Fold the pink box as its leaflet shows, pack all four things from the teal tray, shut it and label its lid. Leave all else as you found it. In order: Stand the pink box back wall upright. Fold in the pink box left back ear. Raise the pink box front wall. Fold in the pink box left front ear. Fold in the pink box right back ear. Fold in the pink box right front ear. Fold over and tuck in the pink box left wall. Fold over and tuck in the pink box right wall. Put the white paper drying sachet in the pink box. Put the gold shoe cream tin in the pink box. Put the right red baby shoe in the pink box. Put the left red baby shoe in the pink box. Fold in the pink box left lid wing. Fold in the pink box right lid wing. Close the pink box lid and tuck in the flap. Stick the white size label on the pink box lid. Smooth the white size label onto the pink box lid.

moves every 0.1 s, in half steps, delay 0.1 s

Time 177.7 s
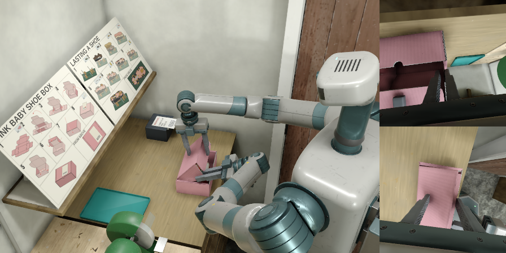C538 R498783563515599497597484480071e573723556 L496792536412543517482502402013e511748455

Le471434542
L498496498500500498500e475432543
Le481430543
L518486493500500500500e498440540
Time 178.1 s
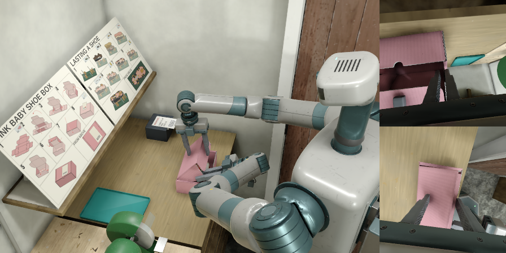C538 R499783563515599497597484480070e573723556 L496792536412544517482502402013e505737461

L557472487502500504500e522456539
L575458480500508502500e514460533
L562456474494520494500e471458512
R506510496502500506500 L524462471489530485500e426448494
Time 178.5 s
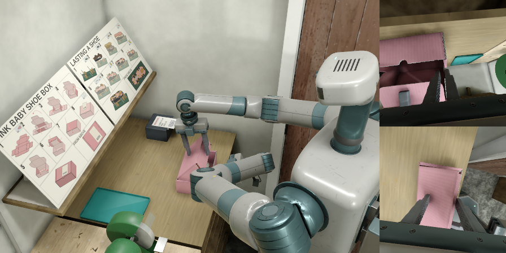C538 R499783563516599497597484480071e573722556 L503789535412543518480502402013e506729468

R508520494505500518500 L496466470485534479500e401440480
R512528493506500528500 L481470477483536479500e395436472
R516532493506500536500 L477468487483538479500e398436466
R518534493506500538500 L474466496483538479500e400434462
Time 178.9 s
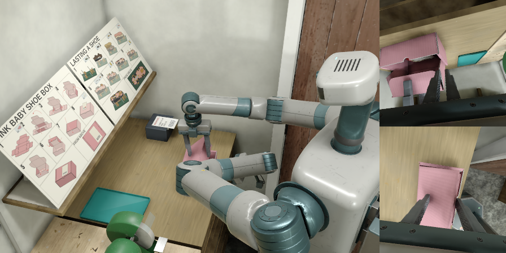C538 R499785563508600499598492480070e579726558 L505783531421553531462498407013e493719466

R516534493508500541500 L472464502483538477500
R512534493508502539500 L468462506483538477500
R510534495508502539500 L465462508483538477500
R508528494506500530500 L465462508485538479500e418448437
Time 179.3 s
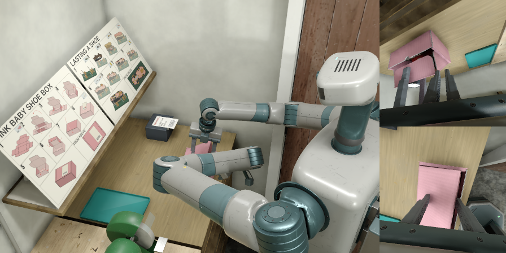C538 R502790562484599504597516480070e597733560 L501778531437565541442495419013e476708459

R506518494503500518500 L465464510485538479500
L467464510485538479500
L465462510485538477500
R502500496500500500500 L481484523489532481500
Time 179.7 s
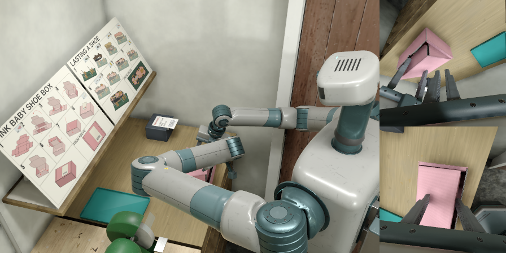C538 R503794562470595506593530480071e607737560 L495772533455576547425496434013e463699449

L505526546493520488500
R502500496 L528564562e540536540
L540578563e555552551
L535570544e548546541
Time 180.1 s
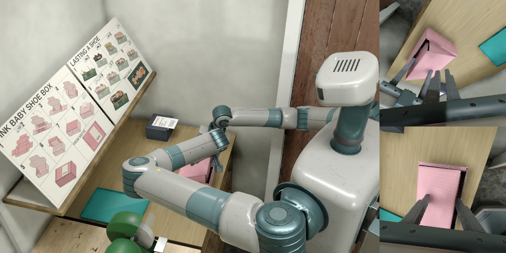C538 R503794562470595507593531480071e608738560 L494774540469582548416500445013e461697447

L527554522
R506484498 L516534505
R514456501 L508516496
R520428505
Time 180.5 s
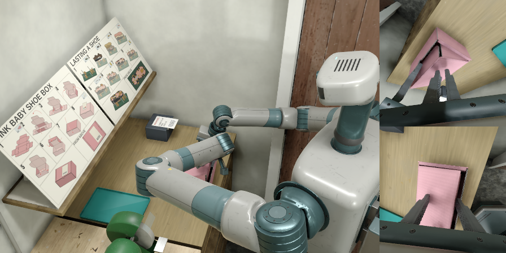C538 R503794562470595506593531480071e608738560 L499784546469582547416499445013e467704452

R522410507
R522422505 L506508496
R514450503 L508518494
L510528495
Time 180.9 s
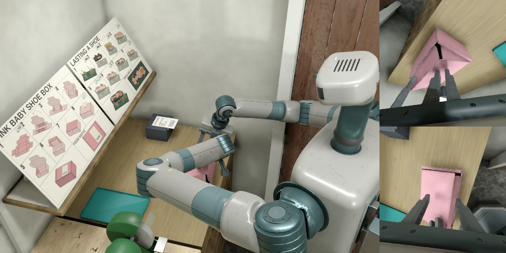C538 R506782563470595506593530480070e610733563 L500785546468582548416500445013e468704452

L510532495
L508534494
L506534496
L504534496
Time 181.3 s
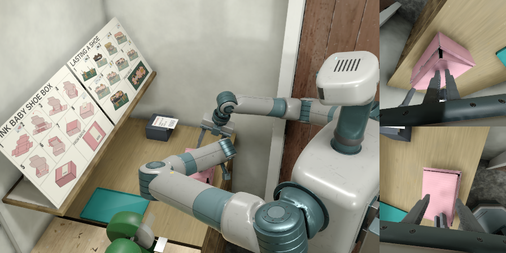C538 R507779563470595506593530480070e610731564 L501790545469582548416500445013e469708452

L502534496e510518501
L500528496
L500518496
hold
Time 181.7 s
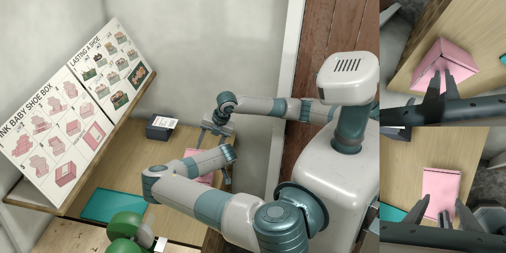C538 R507779563470595506593530480070e610731564 L502796545469582548416500445013e471712452

hold
R478496541507504512460 L500462496500500500487
R453496583514510527460 L498426502e484454505
R435494618520516537469 L484406525498500498500e487436515
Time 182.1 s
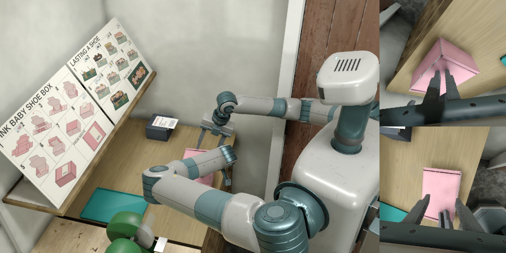C538 R506779564469595507593532480055e610731564 L502796545468582548416500445002e471712452

R433496624522516541500 L469416548494498496500e500434528
R437500620524516541500 L458428570492496494500
R445506613525516544500 L453434577492496494500
R454514599525518544500 L453434579492496494500
